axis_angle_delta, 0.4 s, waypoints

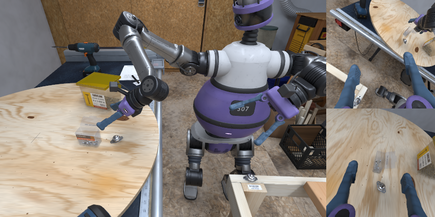R 401 -566 168, -9 -81 -58, -99 11 -1, 100. L 503 -134 226, 13 -78 -61, -62 -55 56, 100. Camera 923 -345 557, -83 -4 -56, -5 100 -1

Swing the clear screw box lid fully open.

right position: 0.0 0.1 0.3; rotation: -0.31 0.52 -0.79 0.1
left position: 0.0 0.0 -0.1
